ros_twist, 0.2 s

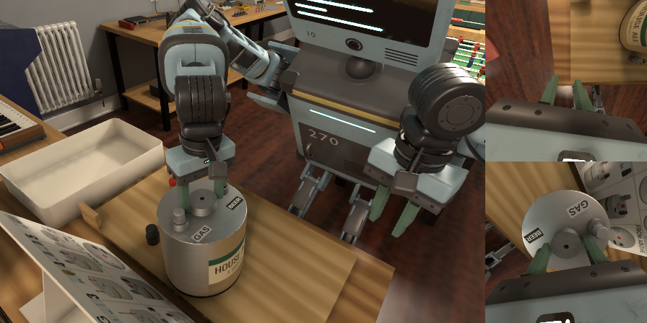R 573 -119 1017, 1 0 -100, 95 -33 1, 62. L 476 184 1076, 0 0 -100, -27 -96 0, 30. Base. Camera 889 169 1432, -67 -43 -61, -57 82 5

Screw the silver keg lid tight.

right_twist: {linear: {x: 0.000, y: -0.003, z: -0.005}, angular: {x: 0.00, y: 0.03, z: 2.04}}
right_gripper: {position: 0.062}
left_twist: {linear: {x: 0.000, y: 0.000, z: 0.000}, angular: {x: 0.00, y: 0.00, z: 0.00}}
left_gripper: {position: 0.030}
cmd_vel: {linear: {x: 0.000, y: 0.000}, angular: {z: 0.00}}
